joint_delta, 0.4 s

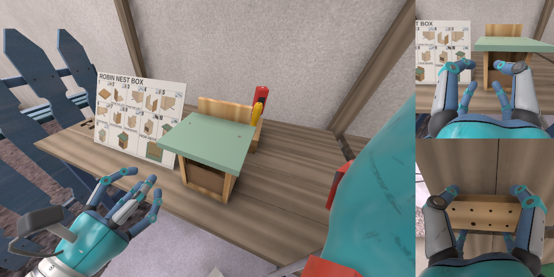R joints -64 10 15 127 -147 73 -96, -40 -403 876, -2 9 -100, -37 -93 -7, 108, tips 0 -61 123, 61 0 123, 0 61 123, -60 0 123. L joints 20 25 -70 98 -114 -12 -83, 336 -71 1019, 43 -90 0, -63 -30 71, 46, tips 0 30 123, 30 0 123, 0 -29 123, -29 0 123. Torso joints 644. Base. Head -42 38. Camera 139 -58 1251, 59 -53 -62, -67 -74 0

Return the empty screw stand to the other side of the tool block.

R500500501500500501500487t500506500i490500500m500492500r508500500 L500500500500500500500501t500500500i500500500m500499500r499500500 B500500500
